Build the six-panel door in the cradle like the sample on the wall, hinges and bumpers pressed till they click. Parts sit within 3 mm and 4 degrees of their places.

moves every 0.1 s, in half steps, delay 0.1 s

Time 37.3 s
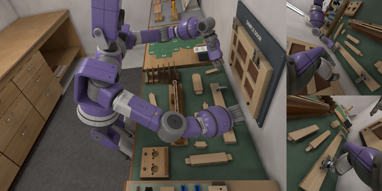C542 R576714407527596498502502600003t516534624i515560626m507545563r489542556e500646359 L574664469539591515510480597017t515475624i515431625m507456574r490460566e508637530

R500512500
R500512500
R500510500
R500512500
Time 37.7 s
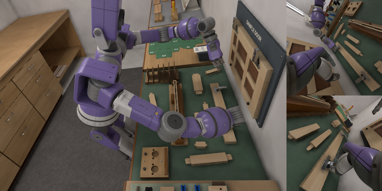C542 R576717407527596498502502600003t516534624i515560626m507545563r489542556e500647360 L574664469539591515510480597017t515475624i515431625m507456574r490460566e508637530

R500510500
R500506500
Rt503530486i507467483m500501499r500501500
hold
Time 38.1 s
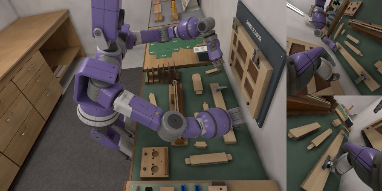C542 R576718407527596498502502600004t516534624i515560626m507545563r489543556e501648361 L574664469539591515510480597017t515475624i515431625m507456574r490460566e508637530

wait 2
R500502500t505538480i509460476
R500506500t506544474i511455469
R499510498
R499514498
R498516501i511454468
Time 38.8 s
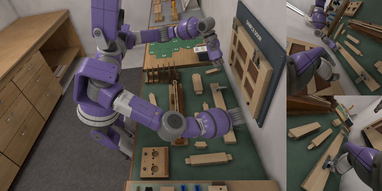C542 R576718407527596498502501600003t515536623i515562625m507546563r489543556e500648362 L573664469539591515510480597017t515475624i515431625m507456574r490460566e508637530

R498520501
R498524501500498503500
R498526501t507542474i511454471
R497526503
